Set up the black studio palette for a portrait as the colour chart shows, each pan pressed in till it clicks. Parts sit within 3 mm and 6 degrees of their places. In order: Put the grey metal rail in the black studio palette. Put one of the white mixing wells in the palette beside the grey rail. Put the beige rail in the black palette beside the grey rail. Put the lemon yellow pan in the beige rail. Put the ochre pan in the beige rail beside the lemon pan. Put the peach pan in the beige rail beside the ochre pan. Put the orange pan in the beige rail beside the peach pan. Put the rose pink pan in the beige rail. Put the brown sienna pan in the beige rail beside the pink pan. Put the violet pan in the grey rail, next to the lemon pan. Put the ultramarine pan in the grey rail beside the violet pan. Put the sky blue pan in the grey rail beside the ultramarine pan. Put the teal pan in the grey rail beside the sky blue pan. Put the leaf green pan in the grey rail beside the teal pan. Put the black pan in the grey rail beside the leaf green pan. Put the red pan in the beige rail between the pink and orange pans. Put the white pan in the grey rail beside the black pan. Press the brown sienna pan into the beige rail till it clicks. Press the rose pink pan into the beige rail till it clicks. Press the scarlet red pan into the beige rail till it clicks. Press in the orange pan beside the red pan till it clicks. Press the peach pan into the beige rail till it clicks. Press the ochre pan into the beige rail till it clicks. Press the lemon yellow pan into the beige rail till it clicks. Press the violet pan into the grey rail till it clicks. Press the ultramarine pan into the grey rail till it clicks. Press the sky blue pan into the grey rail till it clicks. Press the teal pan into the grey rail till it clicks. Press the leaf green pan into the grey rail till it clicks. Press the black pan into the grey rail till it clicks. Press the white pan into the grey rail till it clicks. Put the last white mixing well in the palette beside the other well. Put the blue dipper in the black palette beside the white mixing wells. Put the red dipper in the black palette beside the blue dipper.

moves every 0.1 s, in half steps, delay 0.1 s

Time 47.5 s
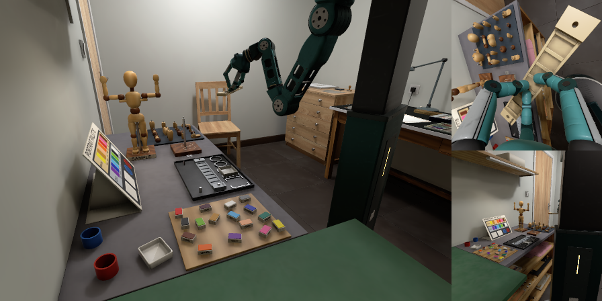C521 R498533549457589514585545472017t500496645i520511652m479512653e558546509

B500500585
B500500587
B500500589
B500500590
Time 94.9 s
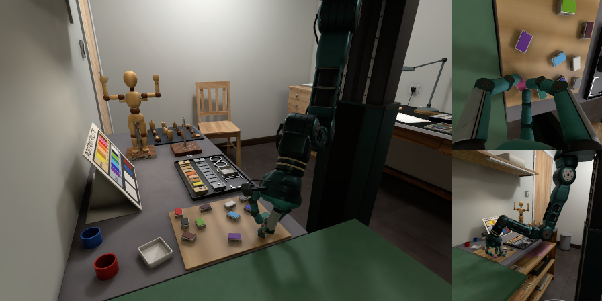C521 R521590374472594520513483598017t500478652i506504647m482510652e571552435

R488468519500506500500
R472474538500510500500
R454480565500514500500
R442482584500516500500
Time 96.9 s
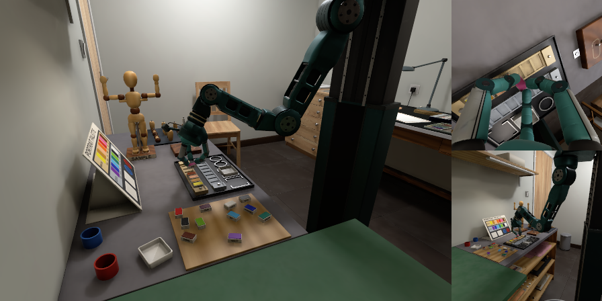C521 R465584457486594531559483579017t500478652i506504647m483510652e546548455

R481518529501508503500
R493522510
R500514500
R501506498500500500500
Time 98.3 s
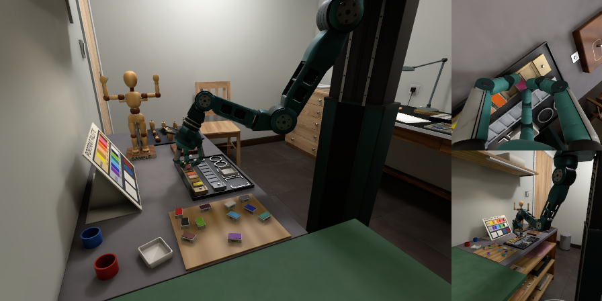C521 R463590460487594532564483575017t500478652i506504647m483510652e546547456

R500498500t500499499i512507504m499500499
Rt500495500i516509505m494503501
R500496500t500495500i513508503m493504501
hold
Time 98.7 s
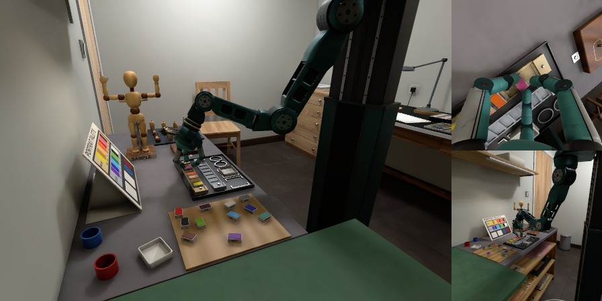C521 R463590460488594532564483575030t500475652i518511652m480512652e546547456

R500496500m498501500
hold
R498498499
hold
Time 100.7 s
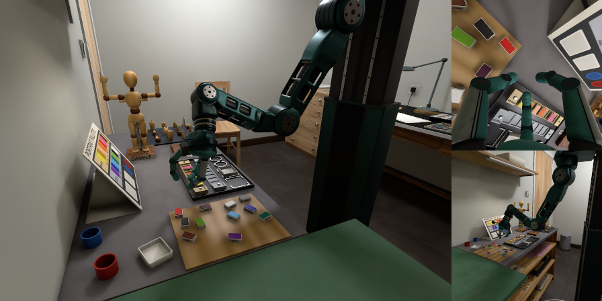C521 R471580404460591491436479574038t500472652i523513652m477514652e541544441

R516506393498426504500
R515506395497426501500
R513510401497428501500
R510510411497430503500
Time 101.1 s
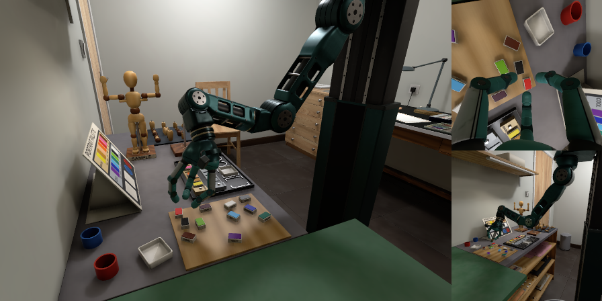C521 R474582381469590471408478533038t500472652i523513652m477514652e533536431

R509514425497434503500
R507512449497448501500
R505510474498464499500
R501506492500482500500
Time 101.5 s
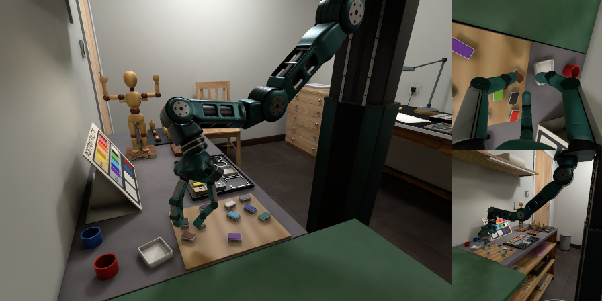C521 R476584367482589459403477493038t500472652i523513652m477514652e526525423

R501502498
hold
R500500500500500500500
R500500500
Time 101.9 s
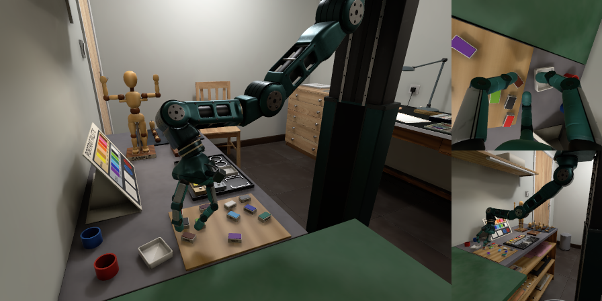C521 R476585367484589458403477488038t500472652i523513652m477514652e525524422

hold
hold
hold
R500518500
R501534498500498500500t500502500i498499500m502499500
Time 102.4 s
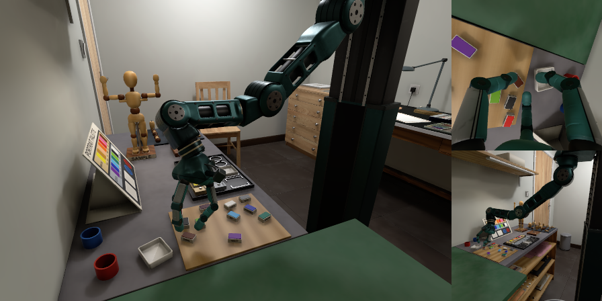C521 R476586367484589458403477488038t500472652i523513652m477514652e525524422

R501534498t500505500i496498500m504498500
R501520498
Rt500505500i496498500m504498500
Rt500505500i496498500m504498500
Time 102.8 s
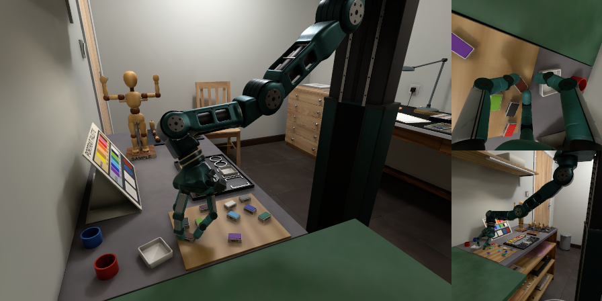C521 R477591366485589458403477487029t500477652i520511652m480512652e524523422

Ri496498500m504498500
Rt500502499i497498499m504498499
Rt500504497i494497497m508496496
Rt500506497i493496496m509495495
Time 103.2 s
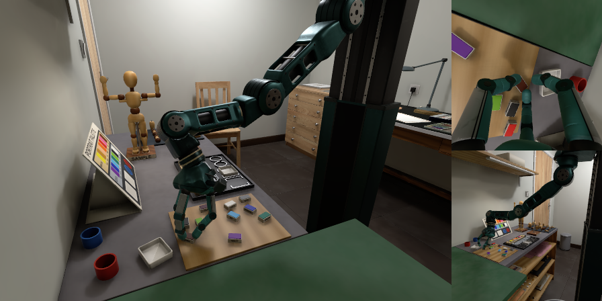C521 R477591366485589458403477487023t500479652i515509651m481511653e524523422

Rt500505498i496498498m507496496
Rt500503499i502501501m504498498
hold
hold
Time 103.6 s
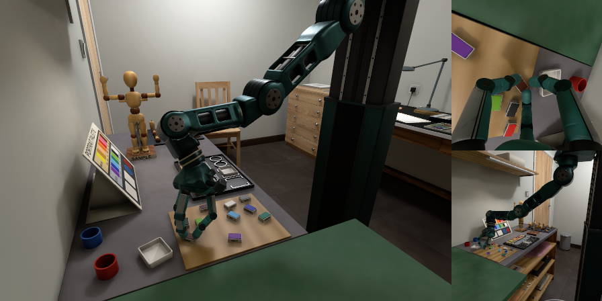C521 R477591366485589458403477487022t500479652i513508650m481511652e524523422

R500484500500504500500
R498470506500510500500
R496468524500528500500
R493476547500546500500
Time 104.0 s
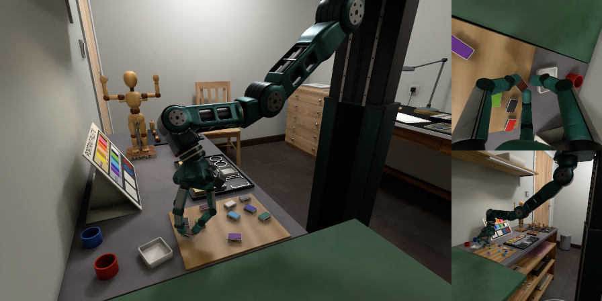C521 R476586368481589459403477496023t500479652i514508651m481511652e527527424

R492480573500562500500m505497498
R489484591498568499500t500504498i498499499m506496497
R485488605498572499500t500505498m507496497
R482492608500572500500t500506497i496498498m508495496
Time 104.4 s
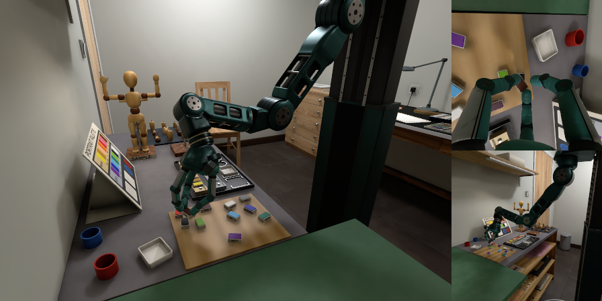C521 R473583386465589472411478540022t500479652i513508650m481511652e537540436

R482494608500570500500t500507497i496498498m509495495
R482496608500568500500t500508497i496498498m510494495
R481496609502568501500t500505498i501500500m507496497
R481498609502570501500t500503499i505503502m504498498
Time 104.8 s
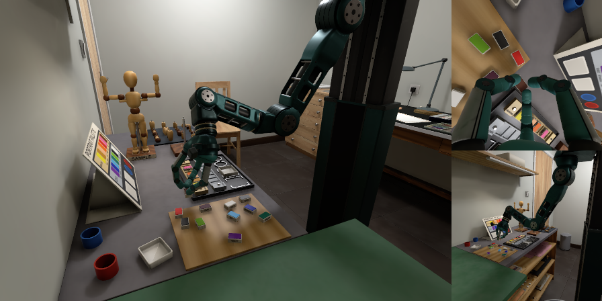C521 R469582409456589492440478577019t500479652i510506648m482511652e545546445

R481500609502568501500
R481500609500568500500
R479502609499568502500
R479504609502570501500
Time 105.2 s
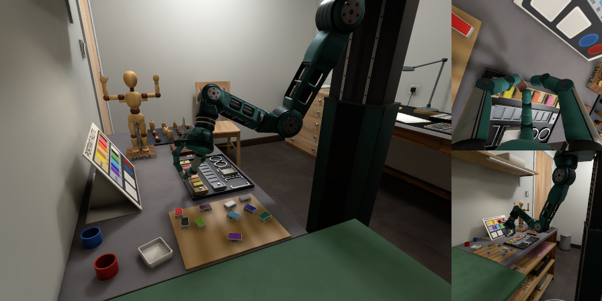C521 R466582429457590510477478595023t500479652i514508650m482511652e548548449

R479504609502570501500
R480504605500570500500t500504499i499499500m505497498
R479508602500570500500t500505498i498499499m506496497
R482510592502568501500t500506498i496498499m507496497
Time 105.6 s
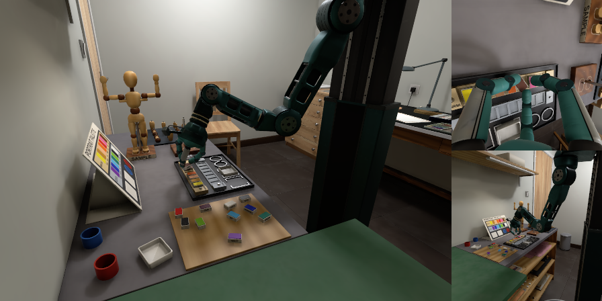C521 R462583454469590532531478592023t500479652i514508650m482511652e548548455

R484512572502560501500t500507497i496498498m508495496
R490514548502550501500t500508497i496498498m510494496
R494516524502530501500i497498498m510494495
R499520508502514501500i499500500m509495496
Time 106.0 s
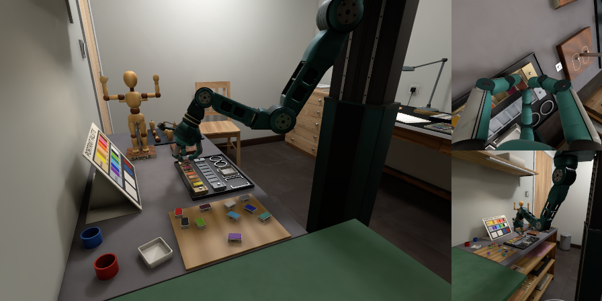C521 R460586466482589541561477576019t500479652i510506648m482511652e545547456

R502514501t500505498i503502502m505497498
Rt500503499i505503503m504498499
Rm504498498
hold
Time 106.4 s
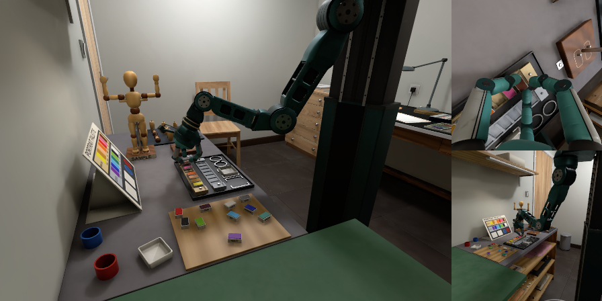C521 R460588466483589542563477574022t500479652i513507650m482511652e545547456

hold
R500504500
R500506500
R500508500
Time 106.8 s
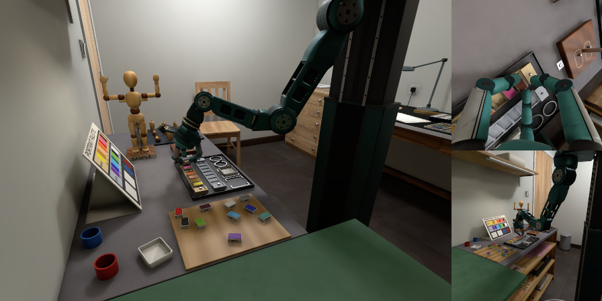C521 R460588466483589542562477575023t500478653i514508651m482510652e545547456

R500508500
R500508500
R500508500
R500504500t500501499i503502500m501499499
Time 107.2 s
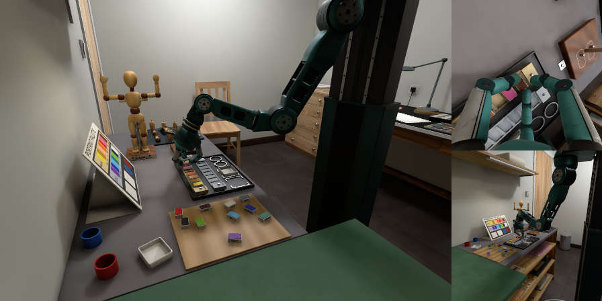C521 R460590466483589542563477575023t500479652i514508651m482511652e546547456

R500500500t500497499i507504501m498501500
R500498500t500494500i509505502m495503501
R500496500
R500496500
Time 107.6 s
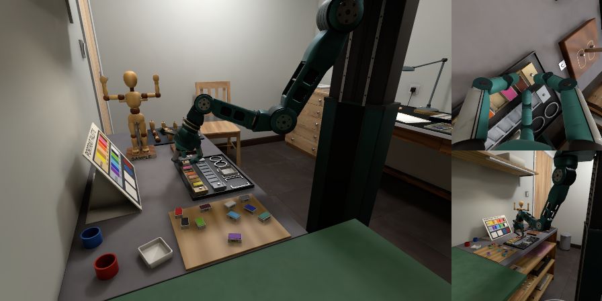C521 R460590466483589542562477575035t500474652i522513652m478513652e546547456

R500496500
hold
hold
hold
R500484500504494502500
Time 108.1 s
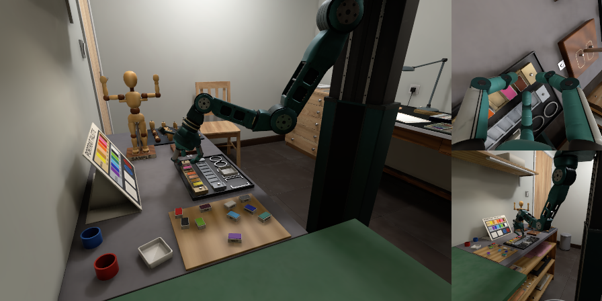C521 R460589466483589542562477575037t500473652i523513653m477513653e545547456

R502468496510486502500
R507470488523466501500
R511482479534450502500
R517490470542440503500
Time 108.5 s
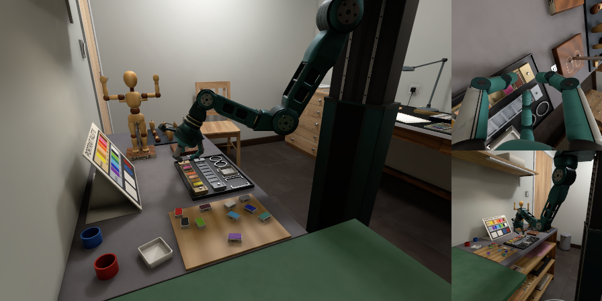C521 R461584464472582549546466582037t500473652i523513653m477513653e549549454

R519492467541438505500
R520496463541438505500
R520498463540438504500
R521500461540438502500
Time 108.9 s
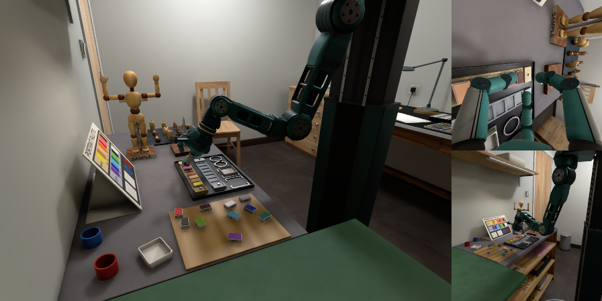C521 R464582457446565553510443581037t500473652i523513653m477513653e560552452

R522498459540438502500
R522500459540436502500
R523500458540436502500
R523500458540436502500
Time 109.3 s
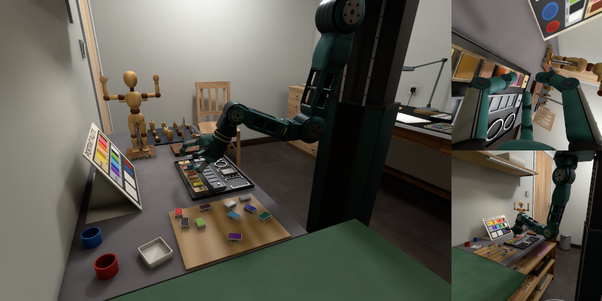C521 R468582448424551540479422559037t500473652i523513653m477513653e570555453

R522500455538436503500
R522502455539436502500
R522502455539436502500
R523500453539436502500
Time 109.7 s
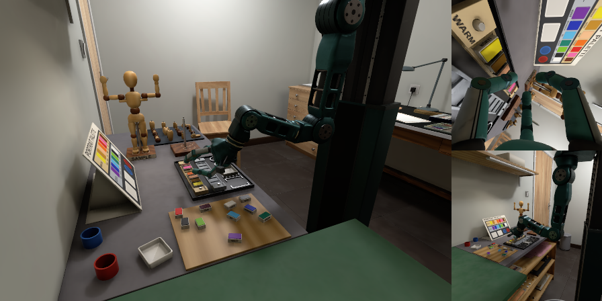C521 R471581440411543518463411527037t500473652i523513653m477513653e576555454

R523500453539436502500
R523502453539436500500
R523502451539436500500
R522502449539436500500
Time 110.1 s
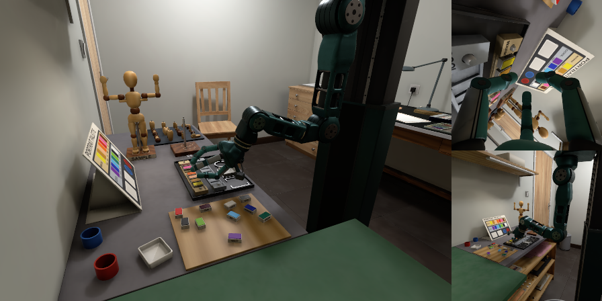C521 R477582428411542484462410479037t500473652i523513653m477513653e582555456

R522500449539436500500
R521500446538436499500
R522500444538436497500
R523502442540436498500
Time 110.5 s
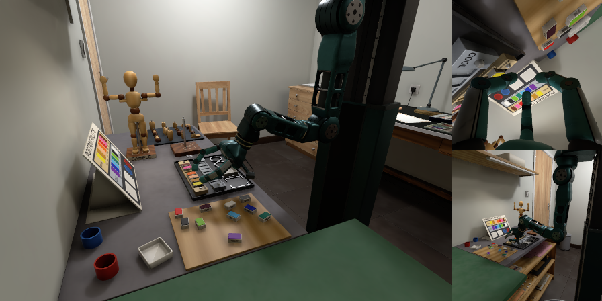C521 R482582416424551459479422442037t500473652i523513653m477513653e580555455

R523502442540436498500
R525502439540436498500
R525500437538436497500
R526502435541436496500
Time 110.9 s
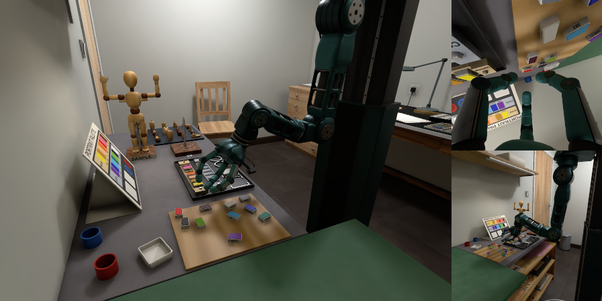C521 R486583405444564447506439421037t500473652i523513653m477513653e576555453

R527502433541438496500
R527502427541438496500
R528502425541438496500
R531502420542438494500
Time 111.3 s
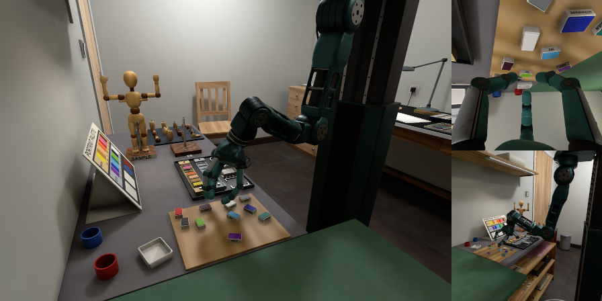C521 R493584389473582450546465418037t500473652i523513653m477513653e565553442

R532504416542438494500
R536504413542440494500
R536504413539446495500
R530502426529460498500
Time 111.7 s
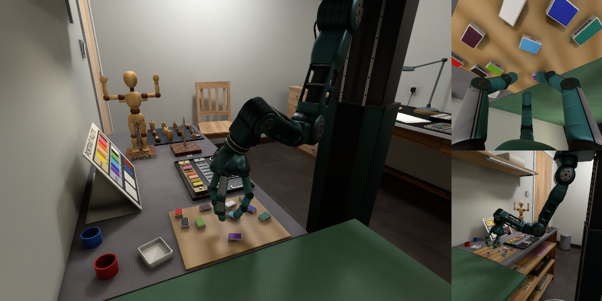C521 R500585374492594467573483434037t500473652i523513653m477513653e559549431

R521502448518474499500
R511502474507486499500
hold
R502500501
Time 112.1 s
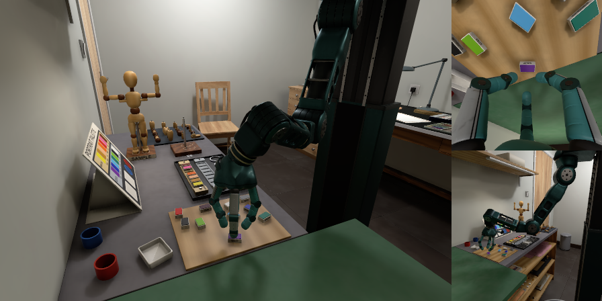C521 R504585365498597478583489446037t500473652i523513653m477513653e557544420

hold
hold
hold
R500518500
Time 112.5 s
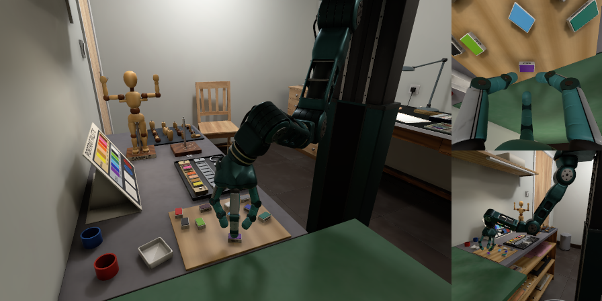C521 R504585365498597477583489445037t500473652i523513653m477513653e557544421

R500534500500502500500t500503500i497498500m503498500
R502534501t500505500i495497500m505497500
R500520500
Rt500505500i495497500m505497500
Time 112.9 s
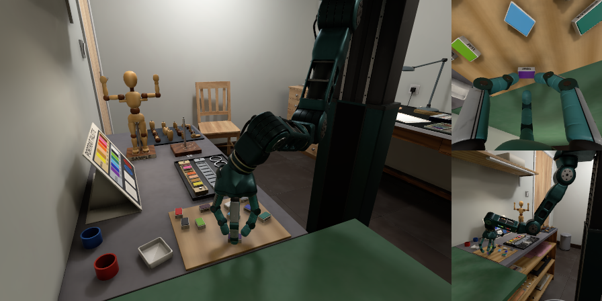C521 R504591365498597477583489445029t500477652i519511653m481511653e558544421

Rt500505500
Rt500503499i496498498m504498498
Rt500505497i492495495m507496496
R500502500t500507496i488493494m509495495
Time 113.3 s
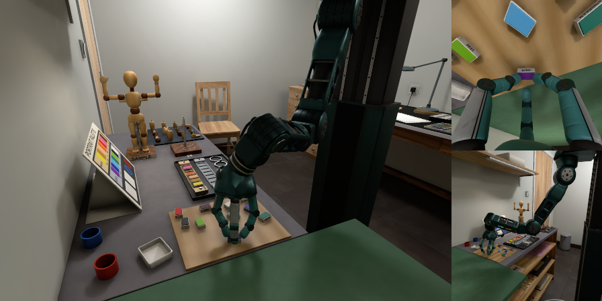C521 R504591365498597477583489445023t500479652i518511653m486508651e558544421

hold
hold
R500486500
R500470504500498500500i489494494
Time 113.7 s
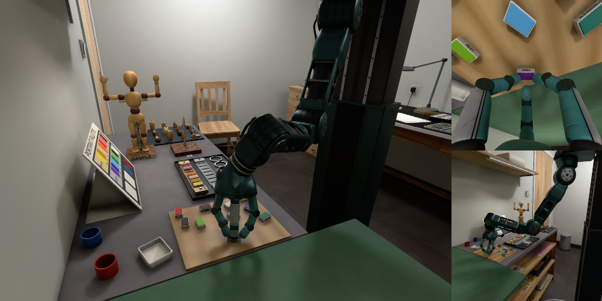C521 R504591365498597477583489445018t500478652i518510653m492504648e558544421

R496464520500494500500
R491470542500488500500
R486478572500484500500
R480482596500480500500
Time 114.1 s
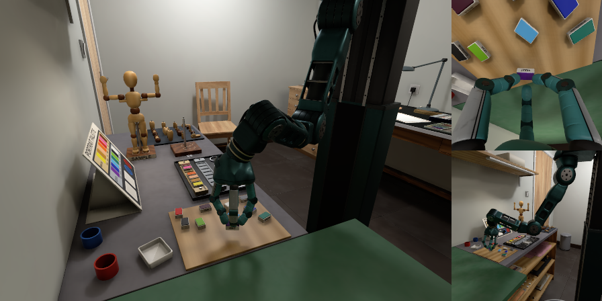C521 R503584373500597477586489451017t500478652i517510652m492504648e558546426

R478488610500478500500
R477490612500480500500
R478496610502480501500
R478498610502480501500
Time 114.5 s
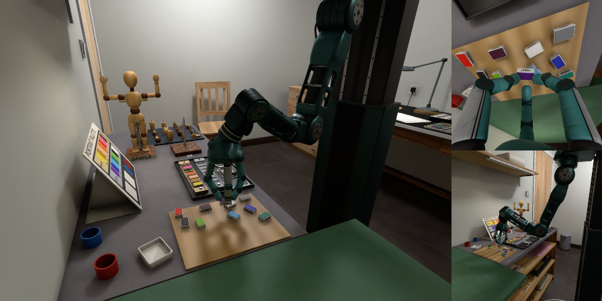C521 R498582396503597477593489464017t500478652i517510652m493504648e561551439

R478502610500480500500
R478504610500480500500
R477508608502480501500
R479510602502480501500
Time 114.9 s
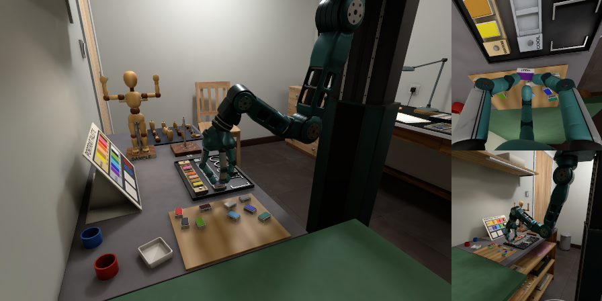C521 R494583418506597478597489478017t500478652i517510652m493504648e563553449

R484512582500482500500
R488516558500486500500
R493522532502492501500
R499524513502496501500
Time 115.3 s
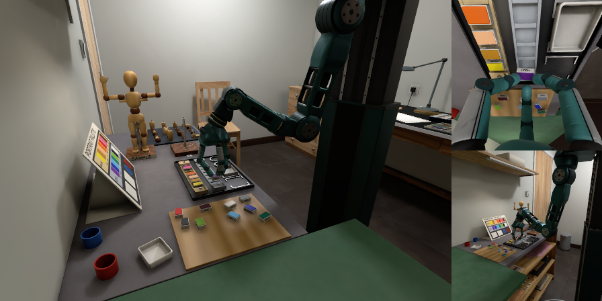C521 R491586431508597478599489488017t500478652i517510652m493504648e564553453

R501516503
hold
hold
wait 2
R500504500500494500500
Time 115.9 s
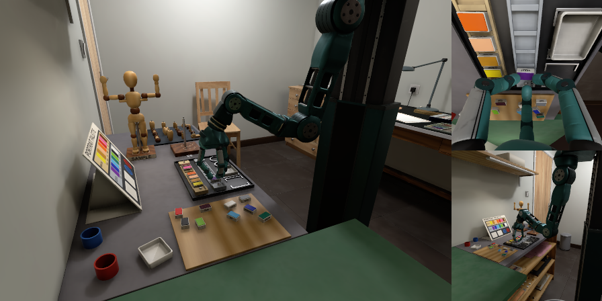C521 R492588432508597479599489488017t500478652i517510652m493504648e565554453

R502506501500490500500
R502508501500492500500
R500508500
R500510500
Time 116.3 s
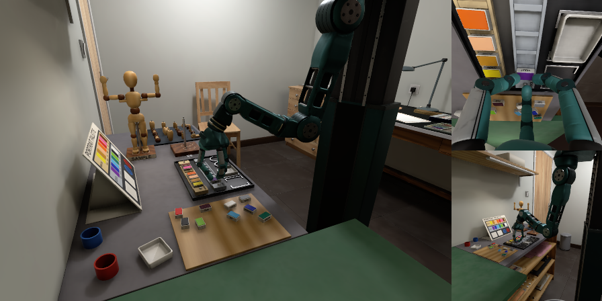C521 R492589432509597479599489493017t500478652i517510652m493504648e565554453

R500508500i490494495
Rt500505498i494496497m496502502
R500500500t500499499i501500499m489506504
R500498500t500496500i506503500m485509504
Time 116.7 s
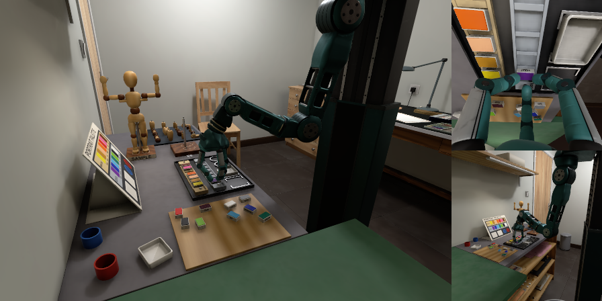C521 R492590432509597479599489493019t500478652i517510652m491505649e565554453

Rt500495500i507504500
R500496500t500496501i506503501m493504502
Rm497502501
hold
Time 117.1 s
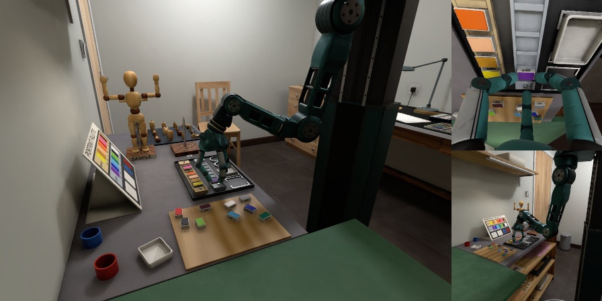C521 R492590432509597479599489493037t500473652i524514652m477513652e565554453

hold
R501482498
R504466495503500499500
R511462485509502500500
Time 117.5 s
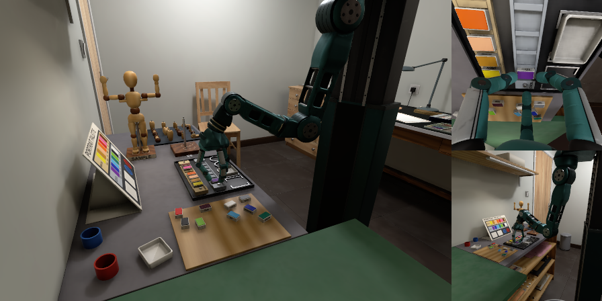C521 R492587432509597479599489493038t500472653i524514652m477513653e564553453

R521470468516504498500
R539482441526508496500
R555492419530508496500
R567502407530508496500
